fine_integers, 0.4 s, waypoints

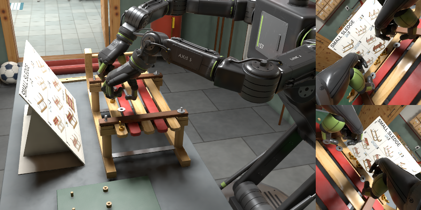R 635 -71 176, 0 -1 -100, 93 36 -1, 17, tips 17 25 107, 17 69 108, 7 44 74, -10 40 66, -21 39 59. L 636 75 175, -1 0 -100, -94 34 1, 16, tips 17 -25 106, 17 -68 108, 6 -44 74, -10 -40 66, -21 -39 60. Base. Camera 796 1018 703, -25 -83 -49, -96 26 4
63533,-7065,17567,17773,25859,-172,1676,1675,2464,10671,1700,6894,10767,657,4387,7372,-995,4024,6604,-2104,3933,5937,63576,7461,17492,17991,-25685,-62,1586,1712,-2528,10633,1742,-6839,10788,642,-4389,7410,-979,-3995,6599,-2096,-3923,5977,0,0,0

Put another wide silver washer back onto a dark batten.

63697,-6923,13812,17772,25857,-167,1654,1677,2391,10676,1745,6890,10762,659,4376,7338,-1000,4028,6623,-2138,3932,5867,63533,7944,13794,18008,-25693,110,1605,1687,-2468,10705,1828,-6759,10787,643,-4389,7420,-984,-3988,6559,-2159,-3909,5906,3,0,2
